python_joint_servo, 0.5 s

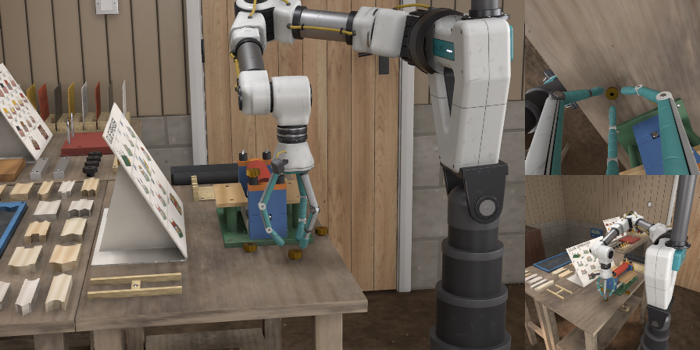R joints 103 33 -115 122 -94 69 -32, 355 -60 41, 0 0 -100, 50 -87 0, 40, tips 0 -26 199, 22 13 199, -23 14 200. Torso joints 331. Base. Camera 634 1594 588, -13 -96 -24, -99 14 -2
arm.servo_j([1.796, 0.582, -2.014, 2.126, -1.632, 1.201, -0.567])
arm.gripper.move(0.040)
arm.move_thumb(0.000, -0.026, 0.199)
arm.move_index(0.022, 0.013, 0.199)
arm.move_middle(-0.023, 0.014, 0.200)
torso.move(0.331)
base.move(0.000, 0.000, 0.000)

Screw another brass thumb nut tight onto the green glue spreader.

arm.servo_j([1.762, 0.571, -2.033, 2.113, -1.674, 1.181, -0.553])
arm.move_index(0.023, 0.012, 0.199)
